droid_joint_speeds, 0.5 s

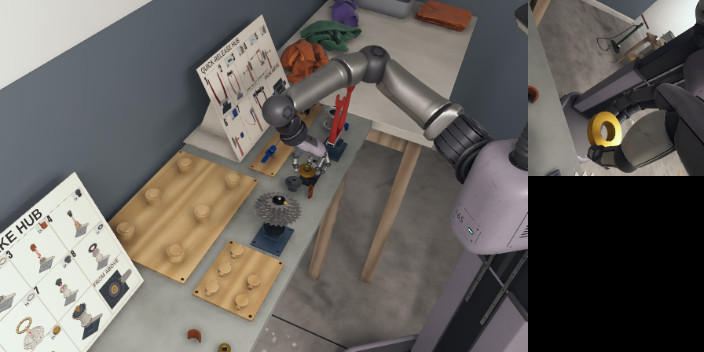R joints 123 62 53 97 -53 -110 -138, 376 -279 997, 0 0 -100, -98 18 0, 35, tips 13 14 104, 20 61 105, 5 61 105, -8 36 47. Torso joints 768. Base. Camera 821 614 1816, -26 -71 -66, -96 27 10

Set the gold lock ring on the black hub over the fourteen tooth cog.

[-0.15, -0.33, 0.04, -0.33, 0.10, 0.05, -0.09, 0.75, 0.000, 0.000, 0.000, 0.000, 0.000, 0.000, 0.000, 0.000, 0.000, 0.000, 0.000, 0.000, 0.000, 0.000, 0.001, 0.000]
